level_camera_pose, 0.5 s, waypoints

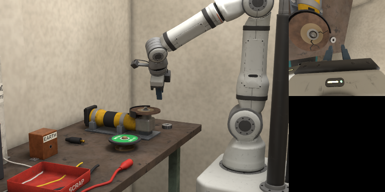R 61 310 1577, 8 81 58, 15 -58 80, 28. Camera 1313, 0 20 98, 100 0 0
R515578644508581558515442580028

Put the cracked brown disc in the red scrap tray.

R502580617511526596504404526028
